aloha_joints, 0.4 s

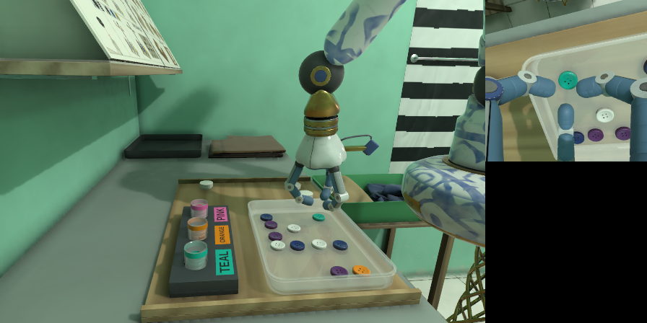R joints -42 35 -38 122 27 39 -69, 413 46 845, -10 -8 -99, 58 80 -13, 25, tips 0 -21 133, 18 10 132, -18 10 133. Torso joints 524. Base. Camera 570 592 1092, 0 -96 -28, -100 0 2
[-0.730, 0.617, -0.662, 2.127, 0.479, 0.685, -1.197, 0.17, 0.000, -0.021, 0.133, 0.018, 0.010, 0.132, -0.018, 0.010, 0.133, 0.524, 0.000, 0.000, 0.000]

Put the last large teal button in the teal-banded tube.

[-0.716, 0.666, -0.641, 2.130, 0.538, 0.646, -1.241, 0.18, 0.000, -0.021, 0.133, 0.018, 0.010, 0.132, -0.017, 0.011, 0.132, 0.524, 0.000, 0.000, 0.000]
